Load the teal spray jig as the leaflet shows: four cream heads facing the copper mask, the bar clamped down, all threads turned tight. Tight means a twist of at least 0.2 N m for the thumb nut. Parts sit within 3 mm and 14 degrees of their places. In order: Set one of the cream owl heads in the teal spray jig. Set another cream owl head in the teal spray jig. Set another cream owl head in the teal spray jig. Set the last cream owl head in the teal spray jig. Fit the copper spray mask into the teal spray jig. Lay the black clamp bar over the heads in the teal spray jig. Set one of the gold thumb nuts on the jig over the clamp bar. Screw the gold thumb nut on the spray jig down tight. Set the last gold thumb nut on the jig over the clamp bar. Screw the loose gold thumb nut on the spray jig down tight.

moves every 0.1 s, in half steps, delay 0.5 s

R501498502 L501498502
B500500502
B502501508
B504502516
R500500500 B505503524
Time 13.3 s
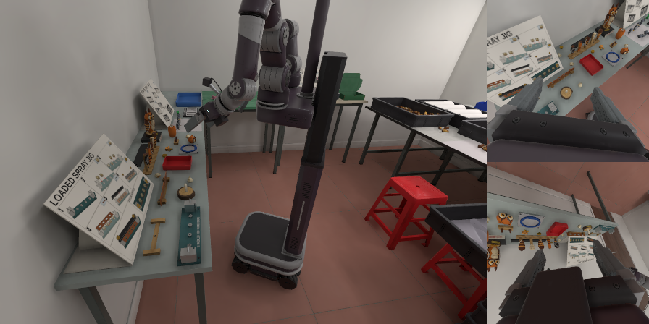C530 R492602563458568440576490436094e522494595 L465578439434567535557514581094e514475440

B507503532
B509504540
B510506547
B511507554
B512507560
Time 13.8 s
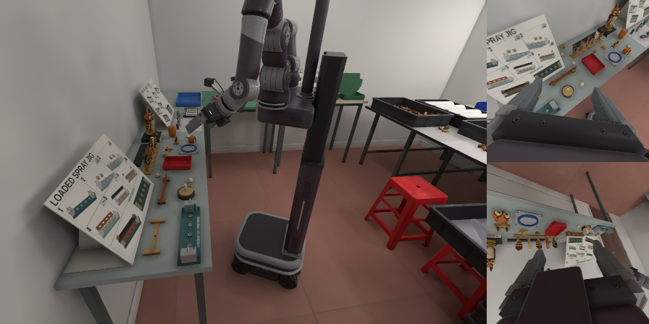C530 R490602560460568439578490438094e520494594 L467578436433567533555514583094e515475439

B513507565
B515508570
B516509574
B516509577
B516510580
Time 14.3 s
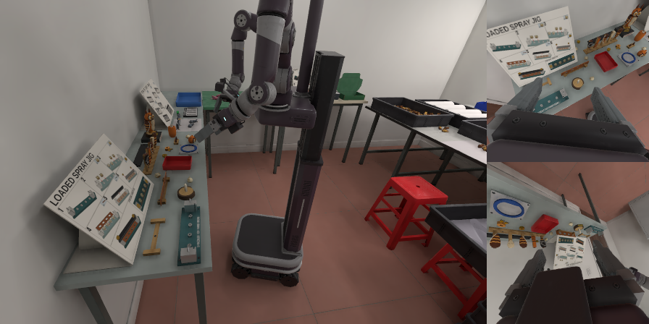C530 R478602546471568433588490453094e503494585 L477578419429567521540514591094e524475431

B517510583
B517510583
B517510583
B517510583
B517510581
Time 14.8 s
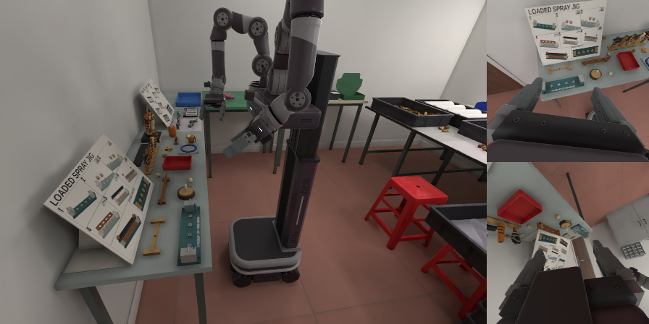C530 R465602519491568427597490478094e480494564 L499578397426567501514514598094e540475421

B516510579
B516509576
B515508572
B514508567
B513508562
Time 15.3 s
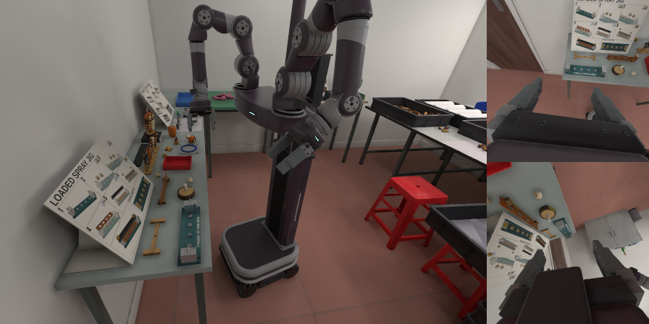C530 R461602486514568428599490509094e460494533 L530578380429567478483514597094e562475416

B512507556
B510505550
B509505543
B508504536
B506503528
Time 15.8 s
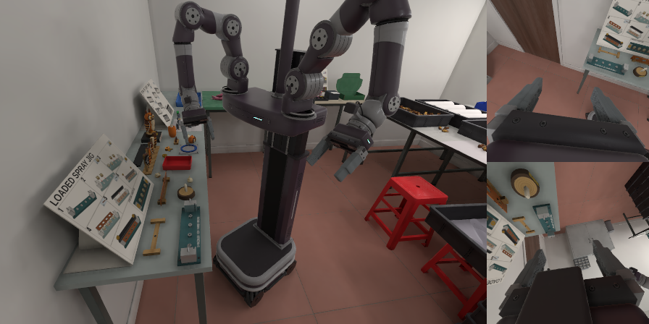C530 R465602457532568434593490536094e452494501 L560578373438567459457514589094e582475417

B504502520
B502501512
hold
hold
hold
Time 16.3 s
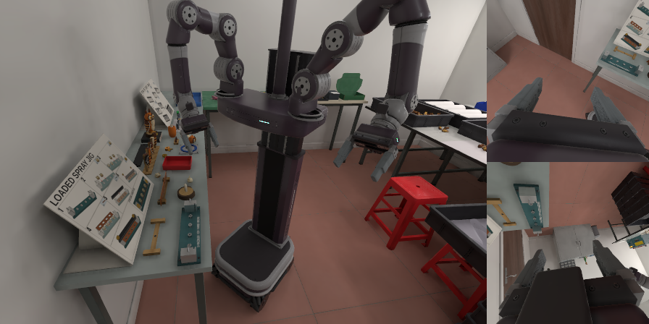C530 R471602440543568441586490551094e451494480 L580578374445567450443514581094e594475420

hold
hold
hold
R501500507501494502500
R503502516503484503500
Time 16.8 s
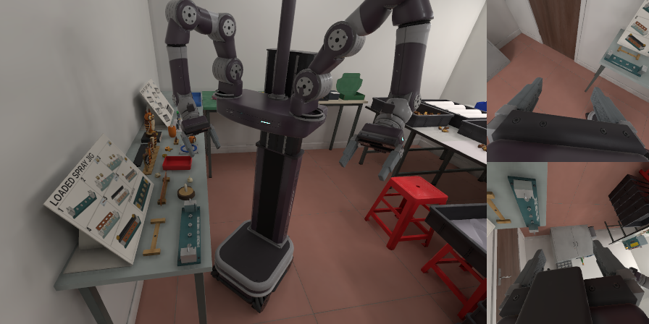C530 R473602437545568442584490553094e451494476 L583578374447567448440514579094e597475421

R503504529504474507500
R500508544505460512500
R492512556506450516500
R478516568507442521500
R464518576508436525500e473490499 Le500502500
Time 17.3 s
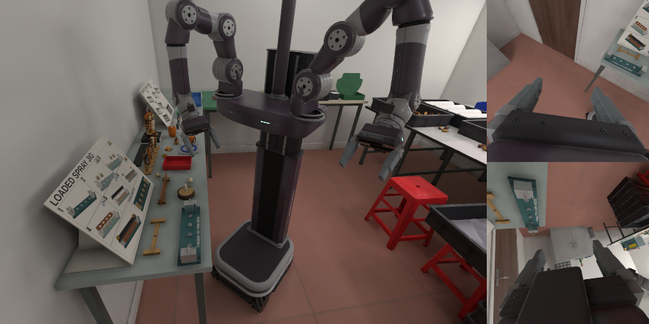C530 R473602438545569443583490555094e451494476 L583578374447567448440514579094e597475421

R449520579507432528500
R435520575506432529500
R426518567506436529500
R425516557505444527500e482494500 Le498500501
R430512545502452524500e483496501
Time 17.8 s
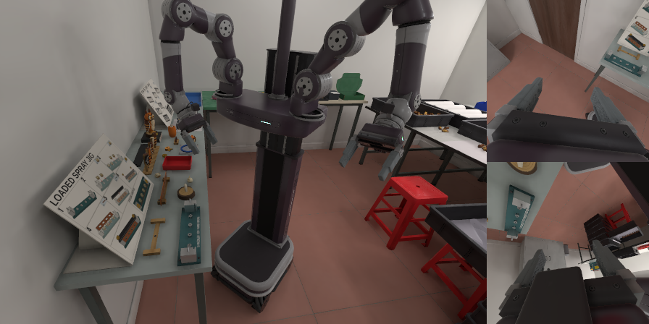C530 R470605452554578469552498585094e448492477 L583578374447567448440514579094e597475421

R443508532501462520500e490498500
R460504520501474514500e496498498
R481502511e497498497
R494500505503496503500
hold
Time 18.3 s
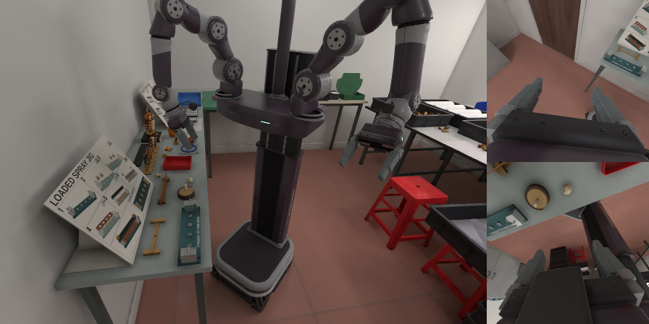C530 R452610469542591499498502600094e441490478 L583578374447567448440514579094e596475422

hold
hold
hold
hold
hold
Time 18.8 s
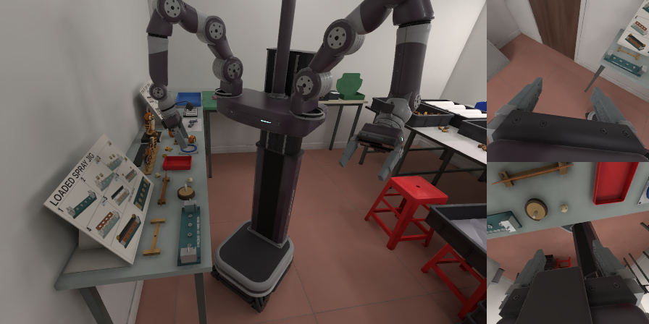C530 R445611473534594506482500598094e439489479 L583578374447567448440514579094e597474421

hold
R501502502e500502500 L500502503e497504503
R500510503e500510500 L500510503e497514503
R500522503e501522502 L498522501e497524503
R498534501e500534500 L500534500e502534499
R500544500e495544497 L501544502e508542494
R501542502e495542497 L501542502e506540495
R501538502e497538500 L500536503e502538499
R500534503e500534500 L500532503e498534501
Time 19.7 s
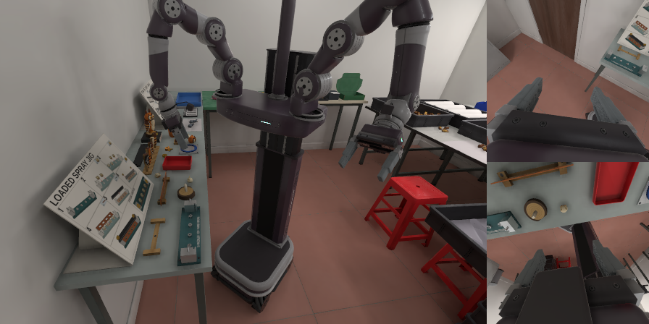C530 R445612473534594506482500598094e440490478 L583579375447567448440514579094e597476421

R500534503e501534502 L500532503e498534501
R498534501e501534502 L498532501e498534501
R500534500e501534502 L498534501e498534501
R500536500e500536500 L501536502e502538499
R500536503e498536501 L501536502e502538499
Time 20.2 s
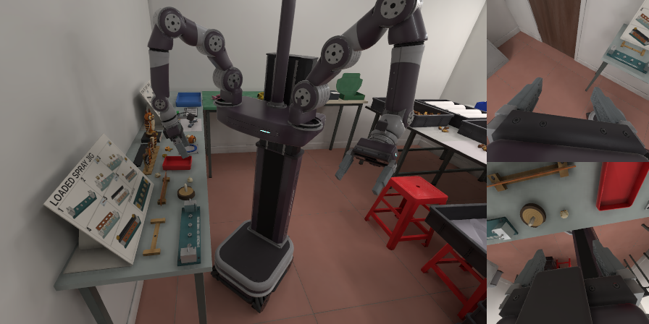C530 R445622473534594506482500598094e439501478 L583590374447567448440514579094e598486420

R500534503e498534501 L501534502e500536500
R500532503e501534502 L500532503e498534501
R500534500e500534500 L500532503e500534500
R500534500e500534500 L498532501e500534500
R501532502e500532500 L500532500e498534501
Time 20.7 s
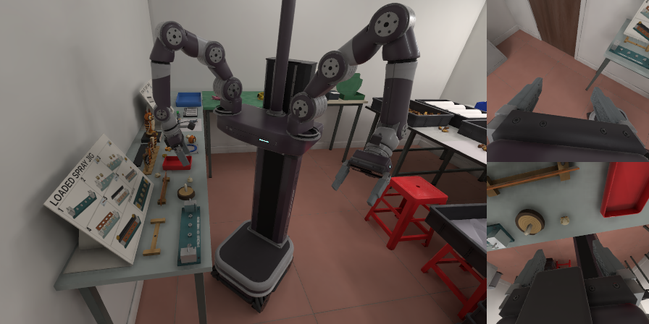C530 R445632473534594506482500598094e439511478 L583600374447567448440514579094e598496420

R500534503e498534501 L500534503e500536500
R500534503e501534502 L500532503e500534500
R498532501e501532502 L498530501e498532501
R500524500e505526503 L500524500e494528505
R501514502e507516505 L501514502e494520508
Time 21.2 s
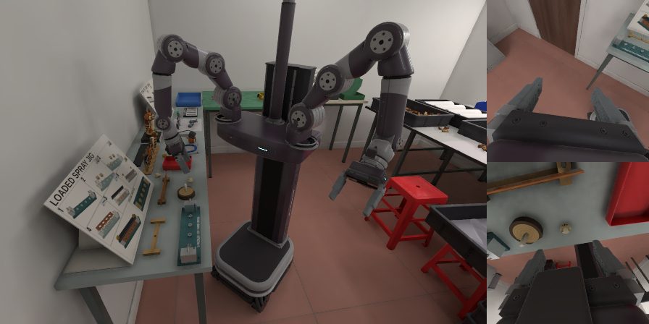C530 R445642473534594506482500598094e439520478 L583609374447567448440514579094e598505420

hold
hold
hold
hold
hold
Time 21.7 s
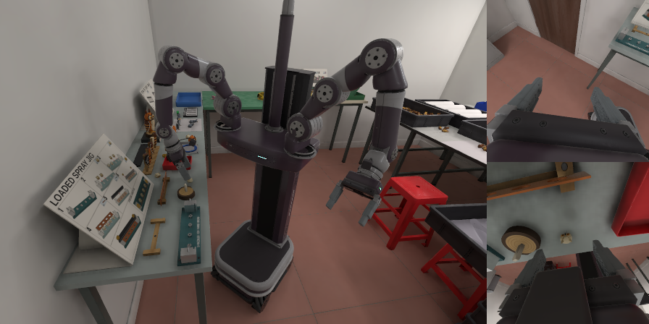C530 R445650473534594506482500598094e439529478 L583618374447567448440514579094e597514421

R498500501500500500460
R498500501500500500460
R500500500500500500460
R501500502500500500481
hold
hold
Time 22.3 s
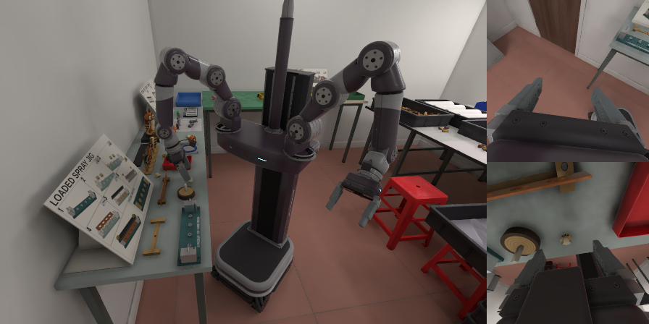C530 R445651473534594506482500598094e440529478 L583619374447567448440514579094e597515421

R503510500
R508530501498502501500
R513542500
R514542501
R510530502
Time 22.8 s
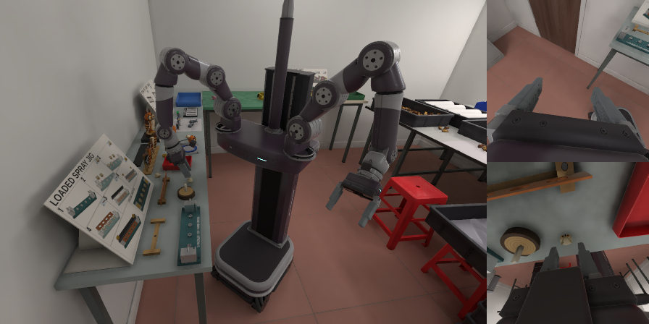C530 R445651473534594507482500598039e440530478 L583619374447567448440514579094e597515421

R505514503
hold
hold
hold
R500500500500500500461
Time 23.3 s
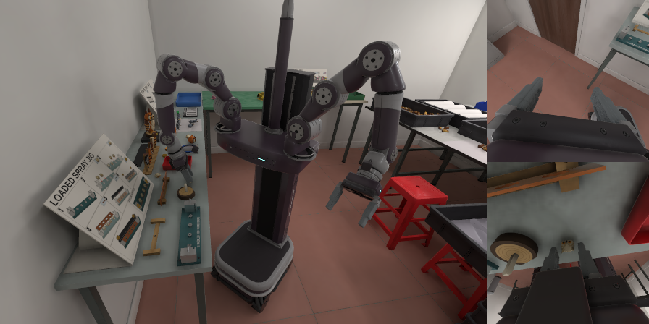C530 R448659473533594506483500599039e437536475 L583619374447567448440514579094e597515421

hold
hold
R500498503
hold
hold
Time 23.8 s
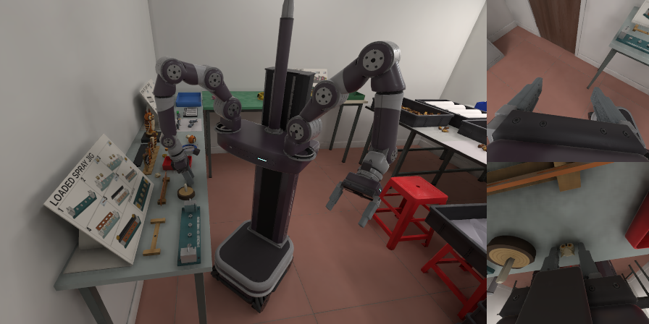C530 R448661473533594506483500599039e436538475 L583619374447567448440514579094e597515421

hold
R490480498498498501500
R478458489495494504500
R463442468492482512500
R450438443486466524500
R439444413481446537500
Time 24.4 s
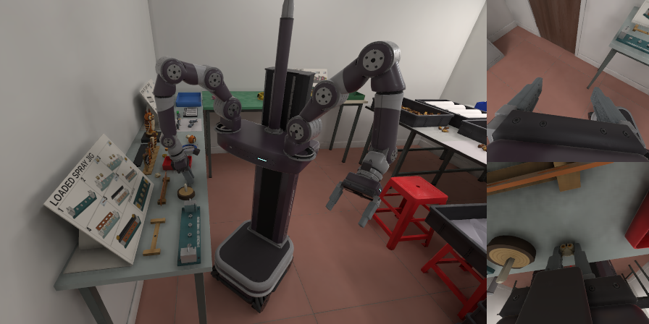C530 R448661473533594506483500599026e436538475 L583619374447567448440514579094e597515421

R435456390476432543500
R442468377473422546500
R453478371475418544500
R467482366478414539500
R483484363483412532500
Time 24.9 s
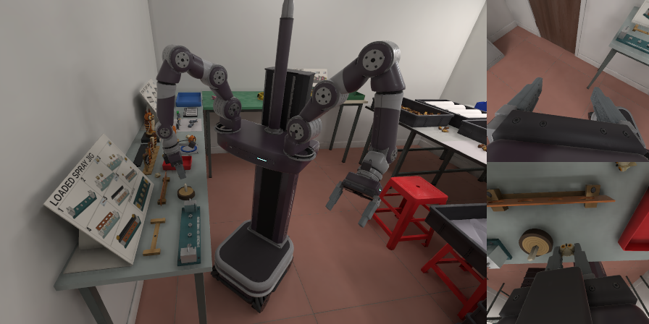C530 R439648463519598503464504593026e444527476 L583619375447567448440514579094e597515421

R501488367490410529500
R515490371495408528500
R531492378499408527500
R545494388503408526500
R559496399506408526500
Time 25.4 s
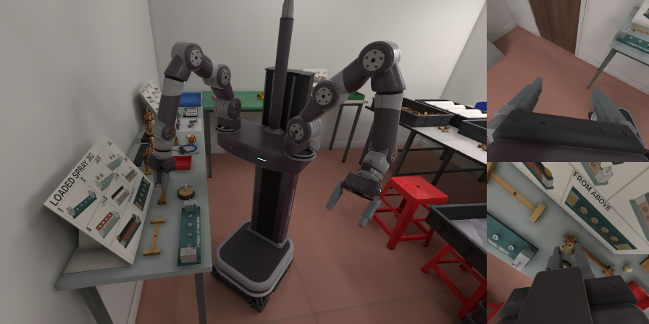C530 R427641429486598483409495542026e455524468 L583619374447567448440514579094e597515421

R568498410506408526500
R577502423512408527500
R584506438520410527500
R585508455534416532500
R581508472543422537500
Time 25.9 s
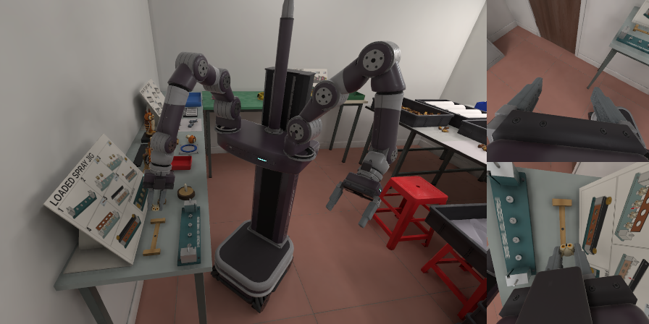C530 R434639396484594469413472460026e461531455 L583619374447567448440514579094e597515421

R565516485546434537500
R548526492541450534500
R523532496526470522500
R503532500512486511500
R497522503
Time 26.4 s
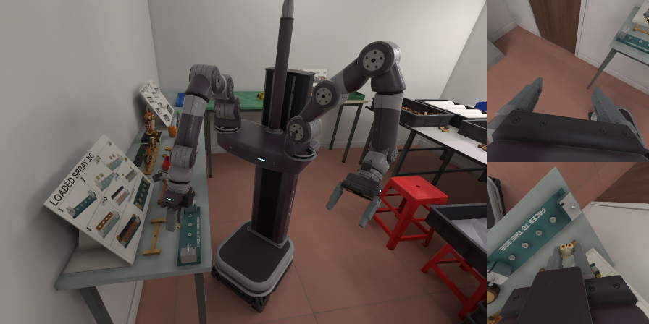C530 R455641379483596477480474405026e473538444 L583619374447567448440514579094e597515421

R498506504500498500500
R500498503
hold
hold
hold
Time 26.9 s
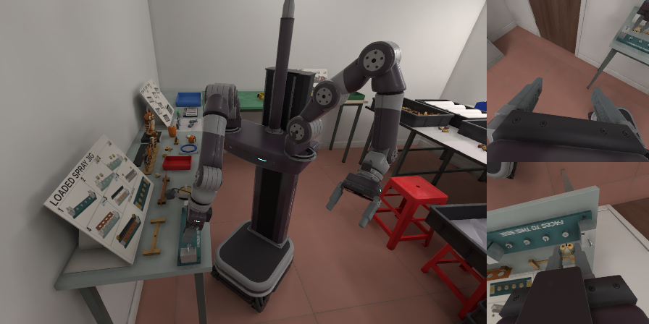C530 R463648377467594495516500401026e484551435 L583619374447567448440514579094e596515422

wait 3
R498510504
R497520505
R498524504
R500522503
R500518503
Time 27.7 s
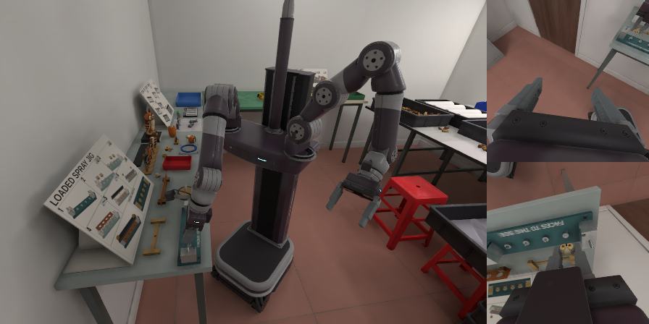C530 R463648377467594495516500401026e484552435 L583619374447567448440514579094e597515422

R500514503
R500510503
R500508503
R500504503
hold
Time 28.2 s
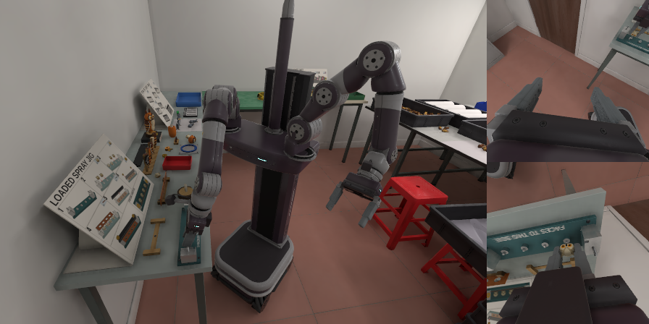C530 R463653377467594495516500401026e484555434 L583619374447567448440514579094e597515422

hold
R500500503500500500510
R500500503500500500508
hold
hold
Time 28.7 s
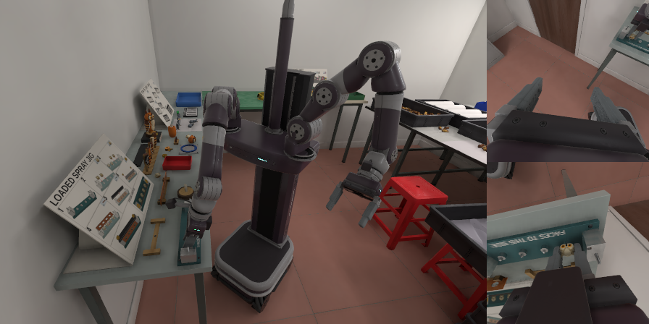C530 R463656377467594495516500401026e484557433 L583619374447567448440514579094e597515422

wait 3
R505476503
R505452509496504498500
R485440528489512493500
R454442551483522488500
R424454571479532484500
R406466583476538481500
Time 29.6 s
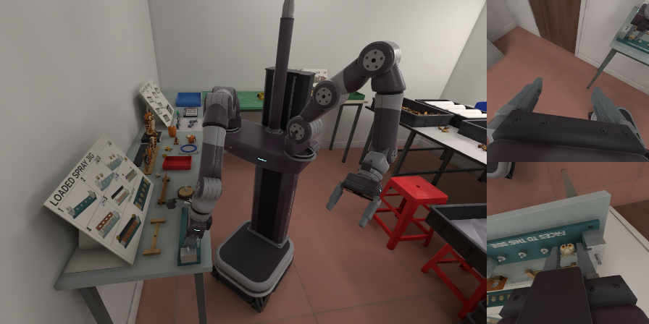C530 R463656377467594495516500401034e484557433 L583619374447567448440514579094e597515422

R402472592475542482500
R406474596476544484500
R411472602479546484500
R415472607483548486500
R418472612487550487500
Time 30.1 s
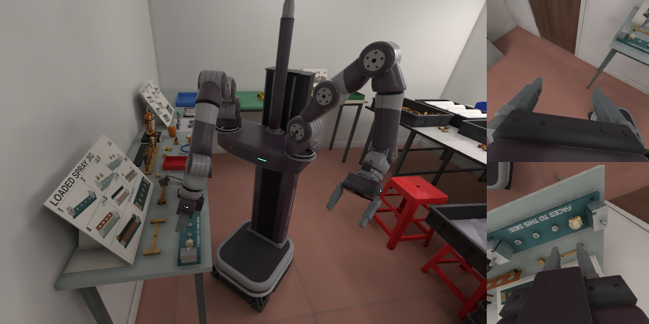C530 R455644386473596488501487401034e478540443 L583619374447567448440514579094e597515422

R422472616491552489503
R427472622497554490500
R434472627501556489500
R439476631501558489500
R443480635501562492500
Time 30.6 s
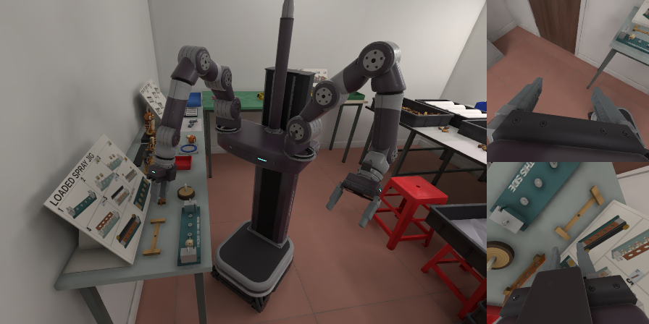C530 R430636412481595476458470414034e461525461 L583619374447567448440514579094e597515421

R450488637499564493500
R457494639498566494503
R464498641498568494500
R468500643498570494500
R475502645499570493500
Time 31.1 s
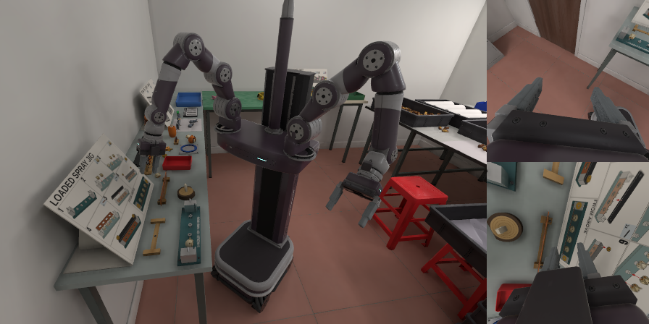C530 R412629444480596481419472448037e454517480 L583619374447567448440514579094e597515421

R481502646498570491500
R488502645498572494500
R493504646497572497500
R501506645499572498500
R506510645497572500500
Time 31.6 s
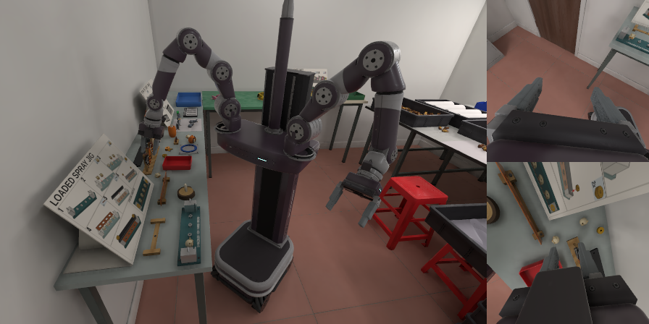C530 R401628480477597491403478506040e451514497 L583619375447567448440514579094e597515421

R511514644497570500500
R516518645497568500500
R524522641496568498500
R531526638493566495500
R537528636494564492500
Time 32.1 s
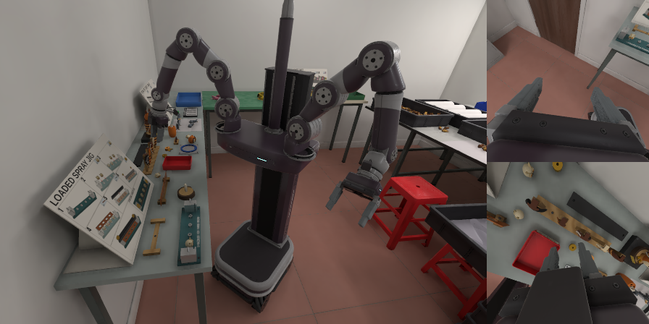C530 R398629518479598501426484566040e448514513 L583619375447567448440514579094e597515421

R543526633492560491500
R550526630490560488500
R555528623489556486500
R551540603491546486500
R543552576493536488500
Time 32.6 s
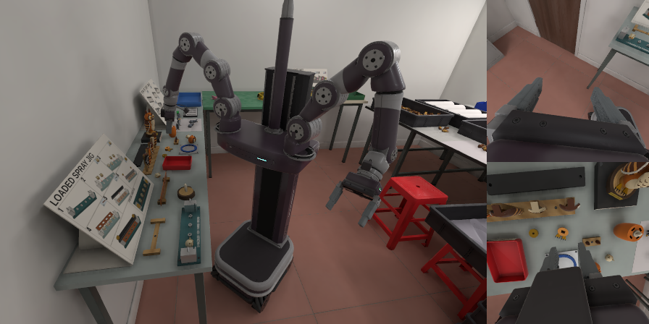C530 R403634556483598506480490597040e446520532 L583619375447567448440514579094e597515421

R526552544496522493500
R510542518
R501524504503502497500
hold
hold
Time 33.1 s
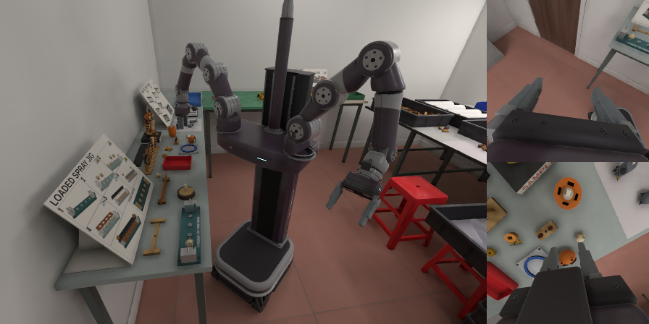C530 R416642588496600501530500595040e447531554 L583618375447567448440514579094e597515421

R500498497
hold
hold
R500498497
R499498496
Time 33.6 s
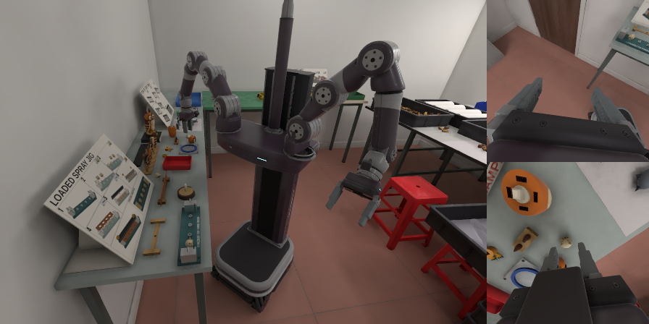C530 R419651594500600500540500592040e446540561 L583618375447567448440514579094e597515421

hold
hold
hold
hold
hold
hold
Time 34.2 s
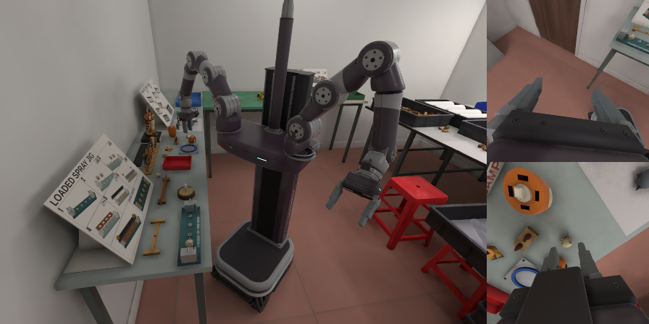C530 R419651594500600500540500592040e446539560 L583618375447567448440514579094e597515421

R499514496
R498528494
R497536497
R499538498
R499534498
R499524498501502502500
R500512497
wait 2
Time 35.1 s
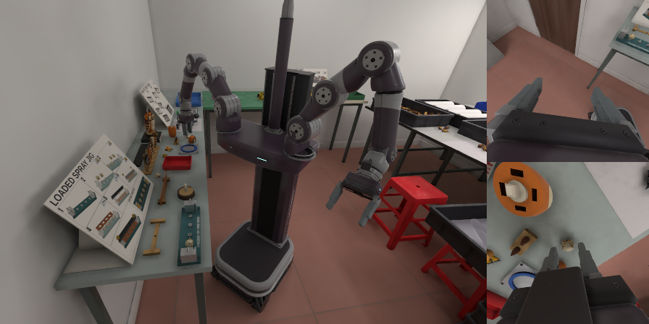C530 R419656593500600500540500592040e445543561 L583618375447567448440514579094e597515421

R502498499500500500460
hold
hold
R499500498
hold
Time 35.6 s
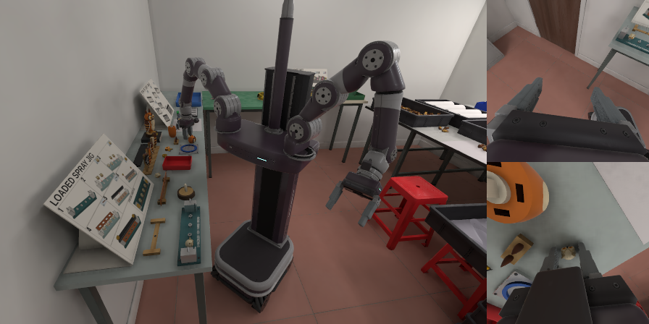C530 R419662593500600500541500591040e443547563 L583618375447567448440514579094e597515421

hold
R497478497
R495452494500498500500
R486428480501490502500
R474416459504480505500
R454424429508464506500
R438440400510450510500
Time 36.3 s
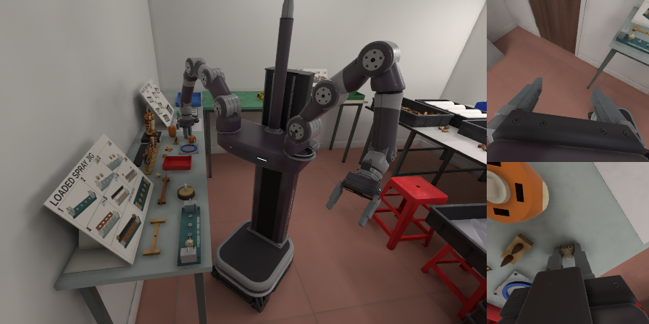C530 R419662593500600500541500591026e443547563 L583618375447567448440514579094e597515421

R434450386512444511500
R437452380510440512500
R445452377509438511500e499452423 Le498500501
R452454373508438509500
R458460368508436506500
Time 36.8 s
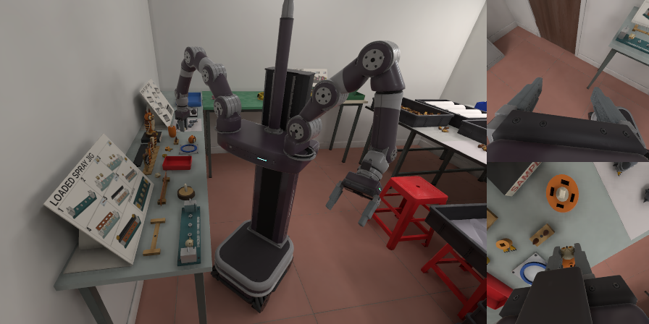C530 R413645585496600504526497597026e445533552 L583618375447567448440514579094e597515421

R466468365505434503500
R473476361503432500500
R479482359504432499500
R487484355504430499500
R494484355503430500500
